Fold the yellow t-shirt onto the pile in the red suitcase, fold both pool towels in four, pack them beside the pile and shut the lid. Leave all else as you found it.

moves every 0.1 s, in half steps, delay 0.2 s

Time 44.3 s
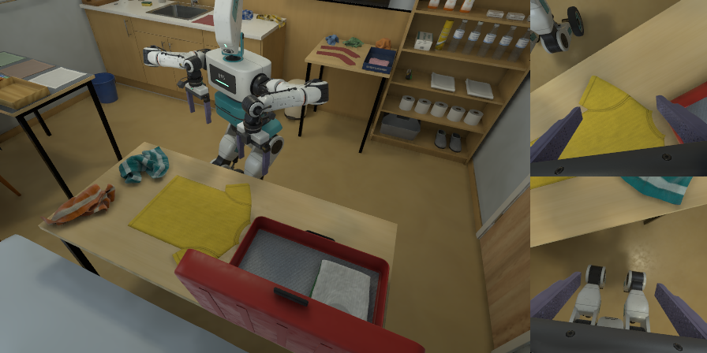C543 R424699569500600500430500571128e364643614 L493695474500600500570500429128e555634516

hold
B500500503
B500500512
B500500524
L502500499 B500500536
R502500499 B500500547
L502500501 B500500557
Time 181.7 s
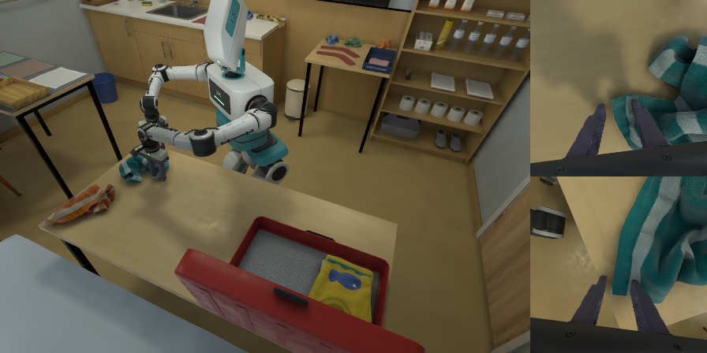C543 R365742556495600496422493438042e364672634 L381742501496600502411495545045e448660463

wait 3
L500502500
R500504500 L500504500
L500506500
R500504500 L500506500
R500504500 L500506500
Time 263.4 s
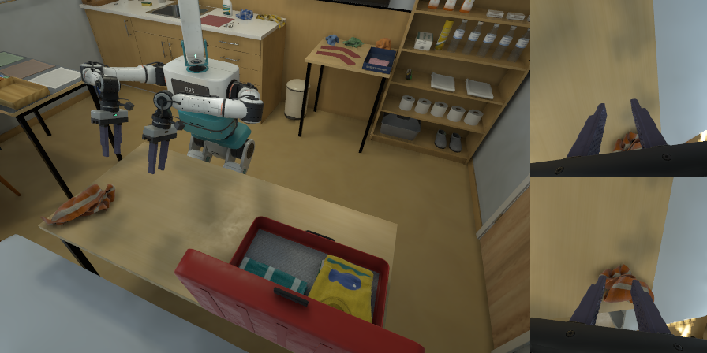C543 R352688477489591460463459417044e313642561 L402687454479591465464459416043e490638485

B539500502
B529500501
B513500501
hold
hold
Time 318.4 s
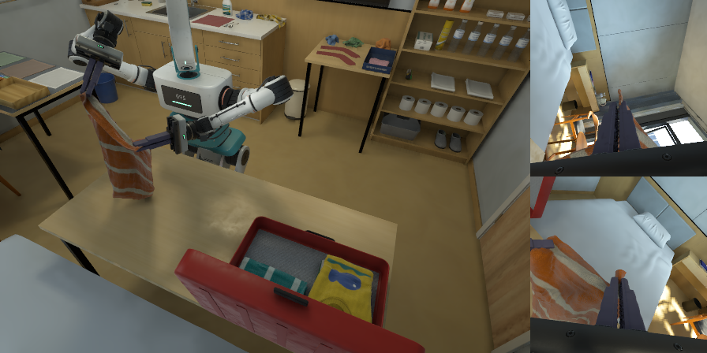C543 R361615463484554417411456488004e316616552 L399646437426489433507401509003e515620490

hold
hold
hold
hold
hold
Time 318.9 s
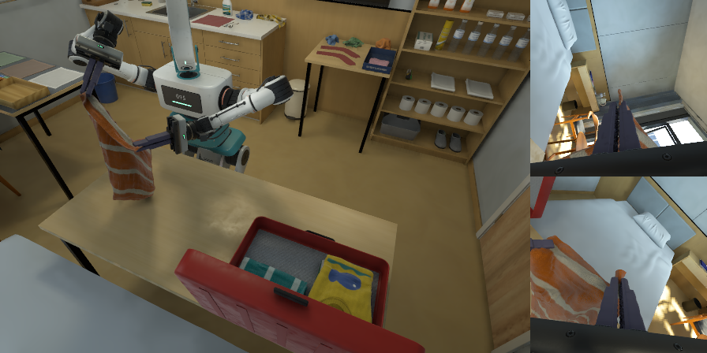C543 R361615463484554417411456488004e316616552 L399646437426489433507401509003e515620490

hold
hold
hold
hold
hold
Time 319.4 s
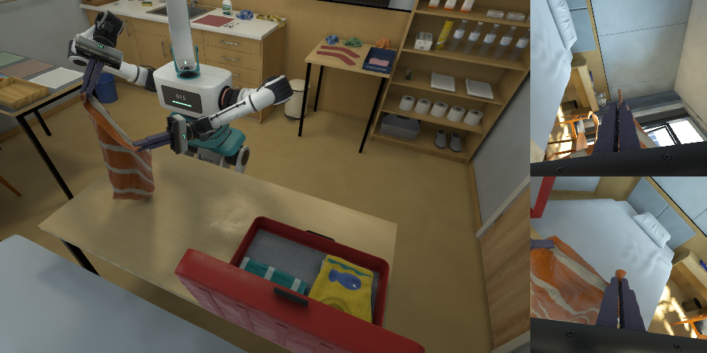C543 R361615463484554417411456488004e316616552 L399646437426489433507401509003e515620490

hold
hold
hold
hold
hold
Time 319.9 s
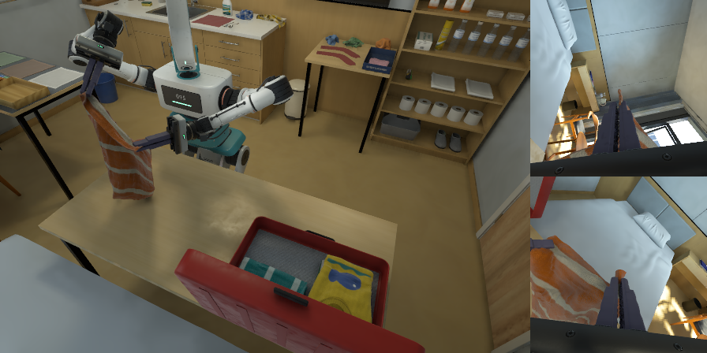C543 R361615463484554417411456488004e316616552 L399646437426489433507401509003e515620490

hold
hold
hold
L496496501499502498500
L491490507499506496500
L483484513498512492500
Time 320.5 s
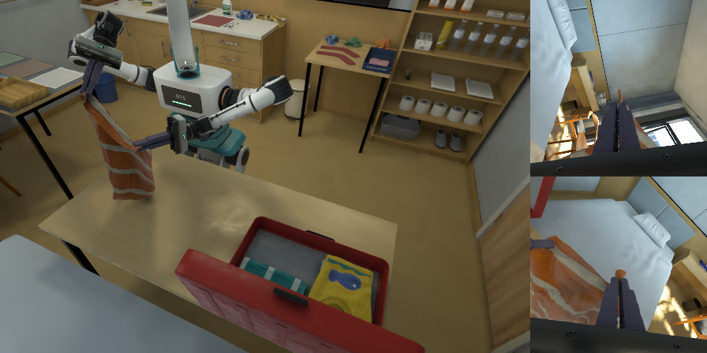C543 R361615463484554417411456488004e316616552 L399646437426489433507401509003e515620490

L478476517495516491500
L473468522494520487500
L471464529491524484500
L472462533489526482500e513484523
R500500500499500498500 L474464534486528479500e512488521
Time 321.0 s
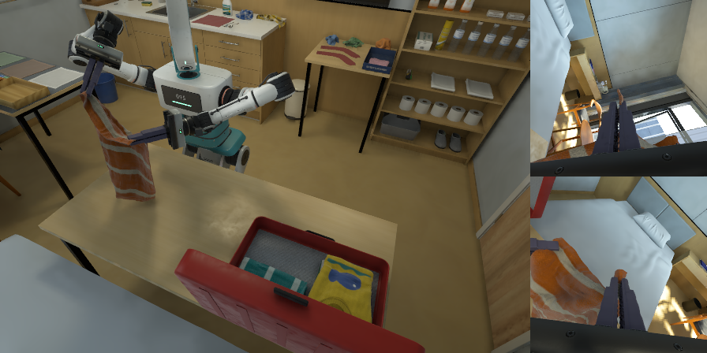C543 R361615463484554417411456488004e316616552 L395642440420492441502401511003e517618494

L481466535483528476500e516500514
L491470527480526474500e520514505
L504476513478520473500
L520484496476512474500
L535490478474504474500e526542490
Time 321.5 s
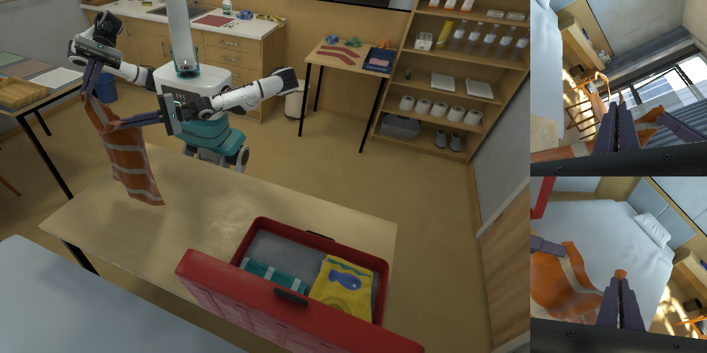C543 R360615463484554417411456488004e315616552 L388631450406505466485405528003e521616498

L552490456476494474500e528538496
L561490443479486477500e523524506
R500498500 L557490451482484482500e517514510
L545492460488486487500e513508509
L530494475493490491500e508502506
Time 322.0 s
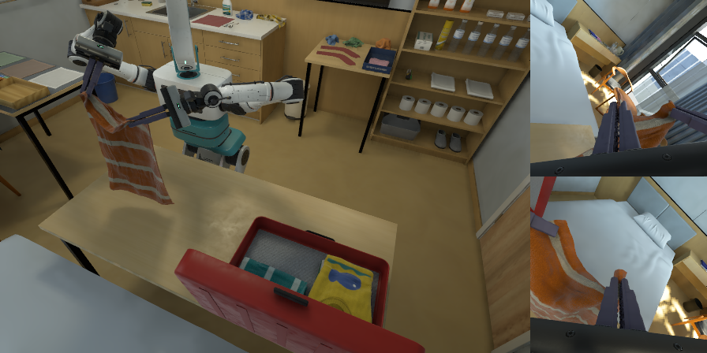C543 R361615463484554417411456488005e315616552 L399628442409520463463420547003e528625498

L513498488e503500503
L503498497500498500500e501498502
L500500500500498500500e498498501
hold
hold
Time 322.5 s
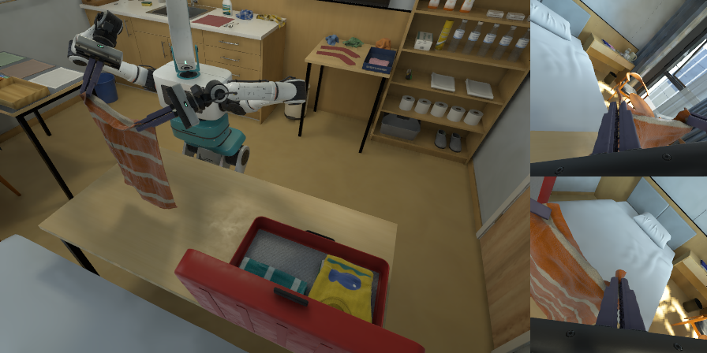C543 R361615463484554417411456488005e316616552 L406626436414523455454426549003e530626499

hold
hold
hold
hold
hold
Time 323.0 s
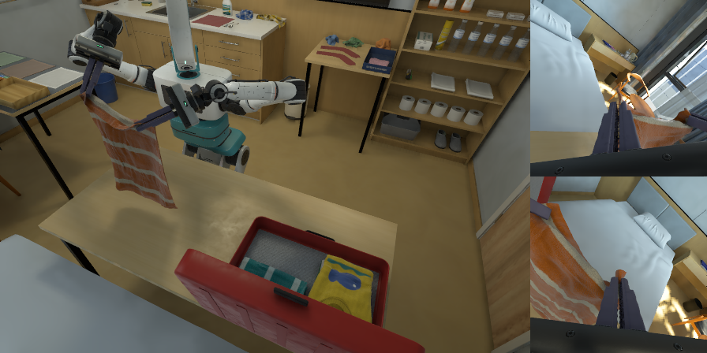C543 R361615463484554417411456488005e316616552 L406626436414523454454426549003e530626499

hold
hold
hold
hold
hold
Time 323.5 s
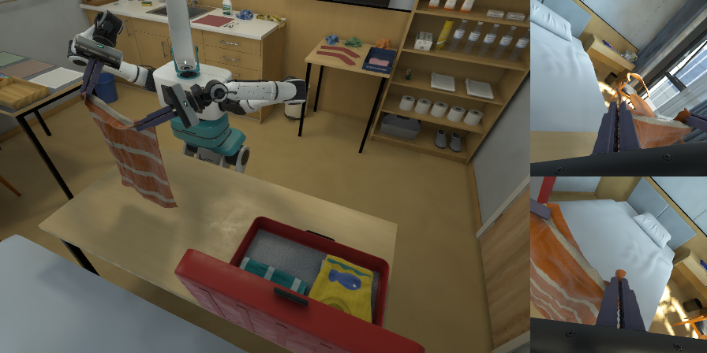C543 R361615463484554417411456488005e316616552 L406626436414523454454426549003e530626499

hold
hold
hold
hold
hold
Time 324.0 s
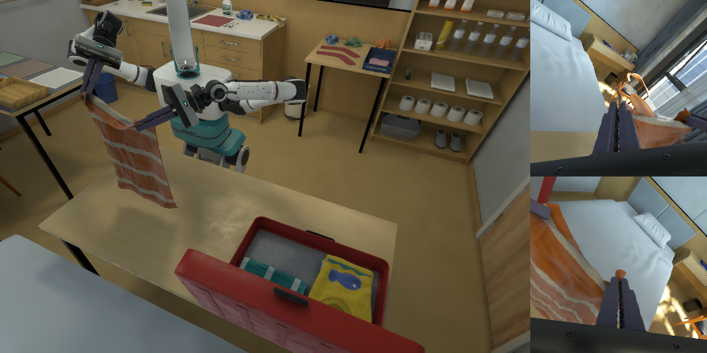C543 R361615463484554417411456488005e316616552 L406626436414523454454426549003e530626499

hold
hold
hold
hold
hold
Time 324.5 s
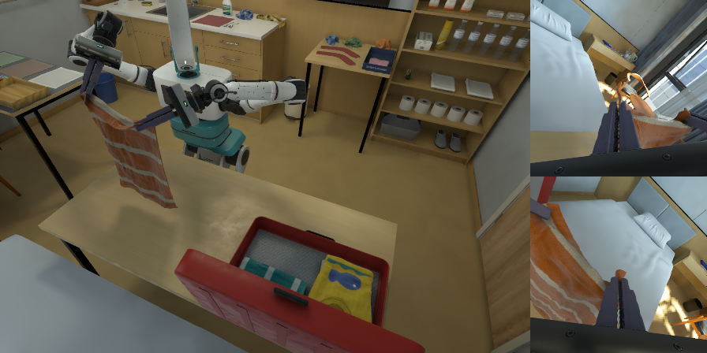C543 R361615463484554417411456488005e316616552 L406626436414523454454426549003e530626499

R497500497499502498500 L497500497499498498500
R494502493498504499500 L494498493497498497500e492496494
R491502490498504499500 L493498491496498495500e491498490
R490502488497504497500 L495500489496498493500e490494493
R488502489496504495500 L493498490496496493500e488490493
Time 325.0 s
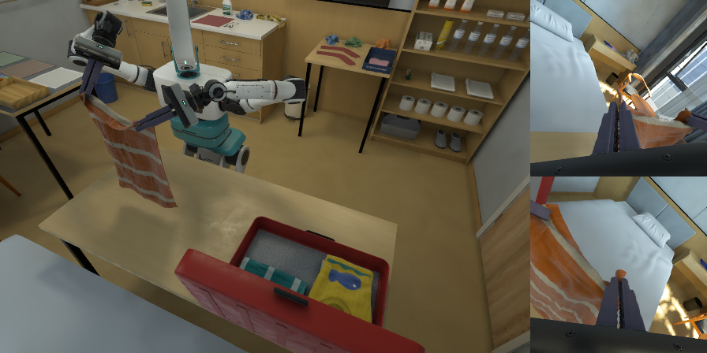C543 R360615462484554417410457490005e316617552 L405626435415524453453427549003e529625499

R488502489496504495500 L491500490496496493500e486490494
R488500487497506497500 L490500488496496493500e486490494
R487500485497506497500 L490498486494496493500e483488492
R487502483496506495500 L489498484493494491500e481486491
R482504482496508493500 L487498483493494490500e477484492
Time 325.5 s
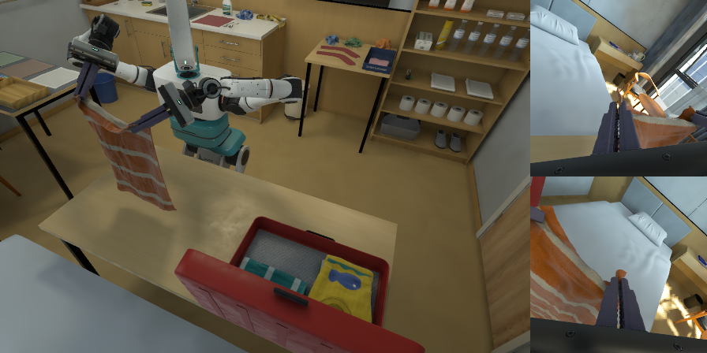C543 R357615459482552416409460495005e315618551 L403626432418528450447432550003e525623497

R480504481496508493500 L486498481493494490500e474482491
R481504478494508493500 L486498479492494488500e472482489
R479504477493510491500 L484496480492494488500e469486486
R478504475493510491500 L483498478490492486500e467488485
R478504473493510491500 L483496476490492486500
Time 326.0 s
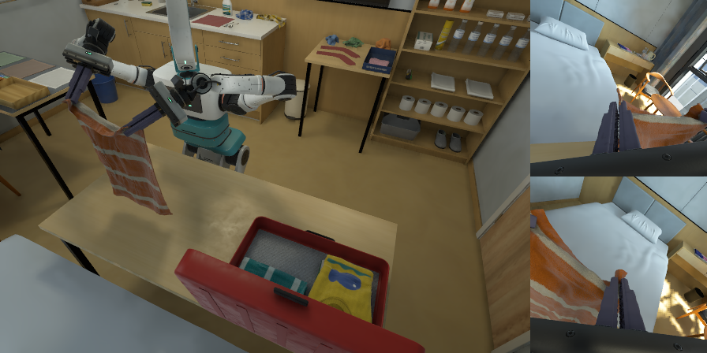C543 R352616453480550416406465502004e314620550 L399625427424532444438441551003e519619494

R475504472493510491500 L482496474490492486500
R473504472493510491500 L480496474489492484500
R475504472493510491500 L480496474489492484500
R475504470493512491500 L480496474489492484500
R475504472493512490500 L482496474489490484500
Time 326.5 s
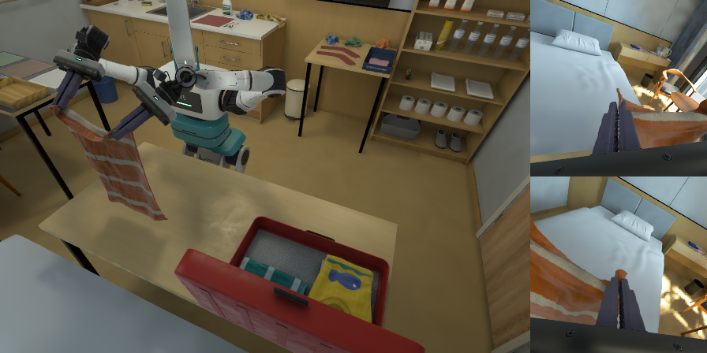C543 R346617446476547415404473513004e314622548 L394625420433536436427455551004e509613491

R473504472493510490500 L482494474489490484500
R473506472493510491500 L483496476489492484500
R476506474493510491500 L483496476490492486500e455480504
R478504475493510491500 L485496475490492486500e455482504
R477504477494510493500 L485494477490494486500e459486503
